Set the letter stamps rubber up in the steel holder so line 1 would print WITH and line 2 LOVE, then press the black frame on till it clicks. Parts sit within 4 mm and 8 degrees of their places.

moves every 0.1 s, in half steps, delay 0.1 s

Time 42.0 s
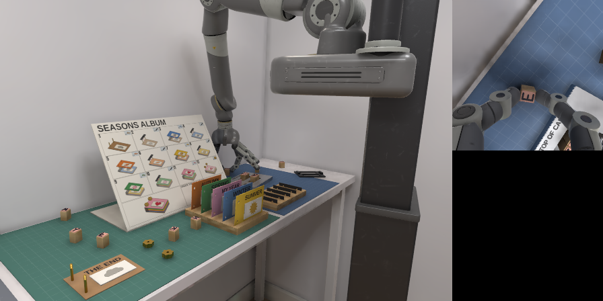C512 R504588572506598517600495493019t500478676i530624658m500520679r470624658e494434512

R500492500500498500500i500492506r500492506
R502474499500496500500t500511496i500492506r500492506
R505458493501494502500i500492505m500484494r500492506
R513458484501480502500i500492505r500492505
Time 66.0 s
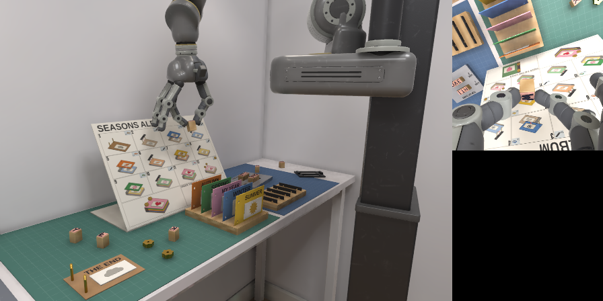C512 R478528482503600509411507455017t500479675i530595676m500519678r470595676e525374460

R591500573494514505500
R584504568497514505500
R576506564498514504500
R570510559499512506500
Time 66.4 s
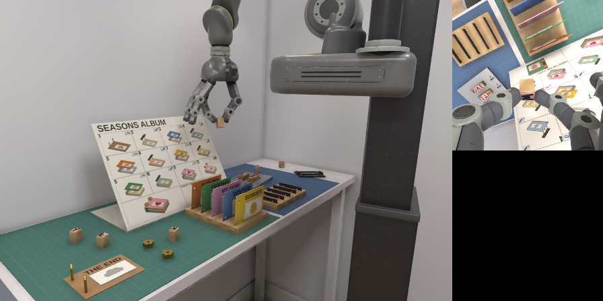C512 R499528498499600503407500464017t500479675i530595676m500519678r470595676e536371469

R564514556499512506500e521502532
R561516556499514506500e516506538
R559520555502516506500
R556524555502516506500
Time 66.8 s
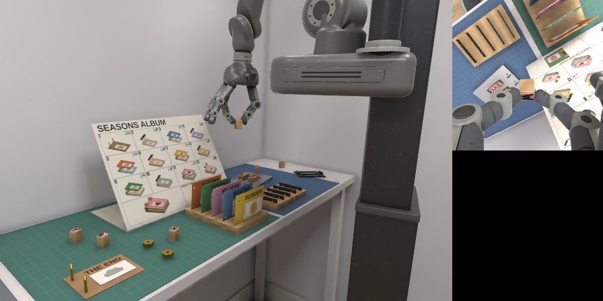C512 R513530511494600502404495474017t500479675i530595676m500519678r470595676e542371478

R552534560505520506500
R552546569509526505500
R548560574511530504500
R536574579515536503500
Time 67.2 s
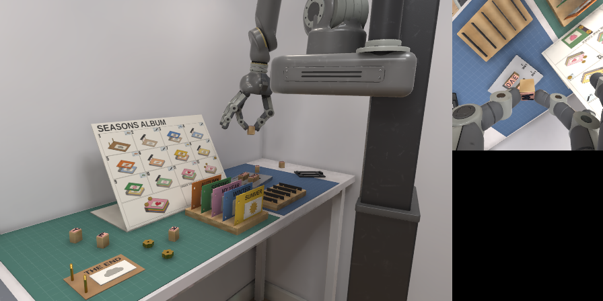C512 R525538525490599507401491490017t500479675i530595676m500519678r470595676e547376493

R521586579518540500500
R503594576520544496500
R487598573519544492500
R475598567518544488500e380602547
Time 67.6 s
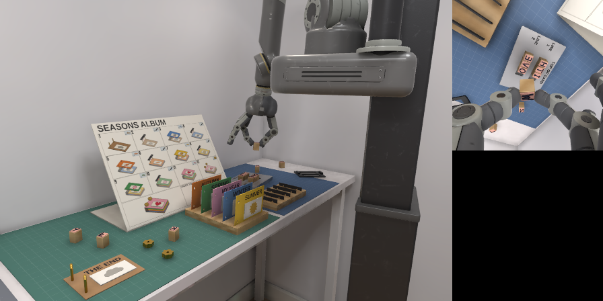C512 R531554541493598519402490515017t500479675i530595676m500519678r470595676e544392516

R470586558517540486500
R472564541512528490500
R478538523508518494500
R490516510505508496500
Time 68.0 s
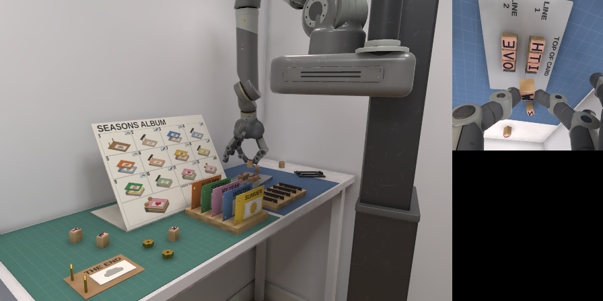C512 R526576556510595530411495545017t500479675i530595676m500519678r470595676e520412522

hold
R496498501
hold
hold
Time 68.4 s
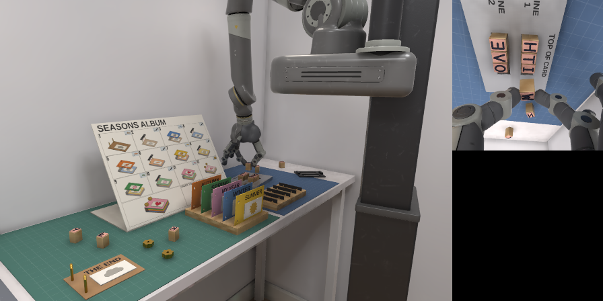C512 R525578557513594532413496549017t500479675i530595676m500519678r470595676e514415520

hold
R500502500500514500500
R499504498502526499500
R497514497502518499500
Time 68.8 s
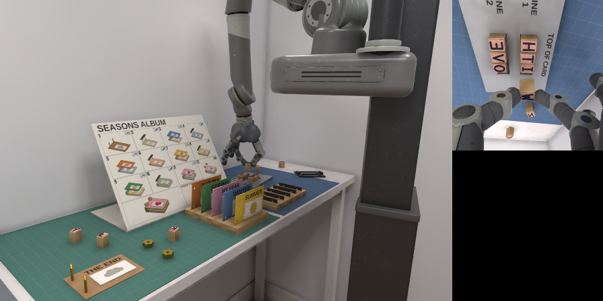C512 R525578557513594532413495550017t500479675i530595676m500519678r470595676e512416519

R497524497
R500526497
R499520496
R498516494
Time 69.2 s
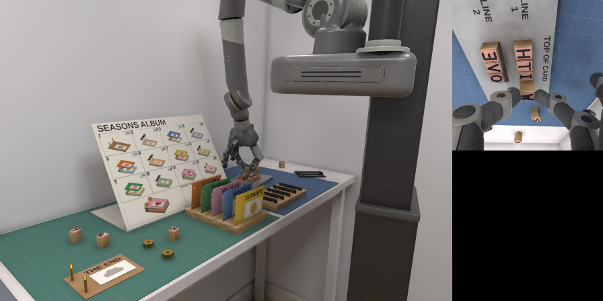C512 R524582557517594531419495559017t500479675i530595676m500519678r470595676e507420518

R499512498e514510517
R501512502e513508515
R501510502e505508509
Re503504503
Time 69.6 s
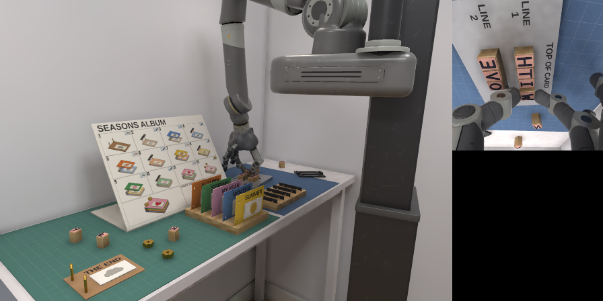C512 R524585556517594531419496559017t500479675i530595676m500519678r470595676e509423520

R499500498
R500500500
hold
hold
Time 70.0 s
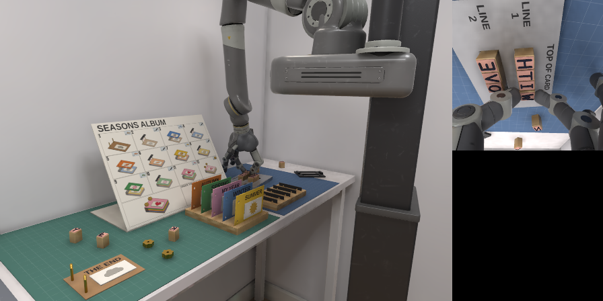C512 R524586556517594531419495559017t500479675i530595676m500519678r470595676e509424521

Rt500508497m500487495
R500502500t500503499m500495498
Rt500499500m500501500
R498500501t500498500m500502500
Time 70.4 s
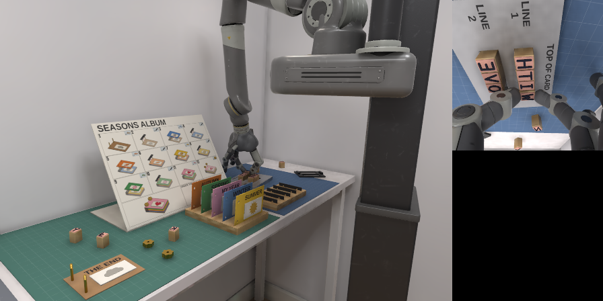C512 R524586556517594531419495559017t500479675i530595676m500520678r470595676e509424521

R497500500t500497500
hold
R500496500
R500492500t500498500
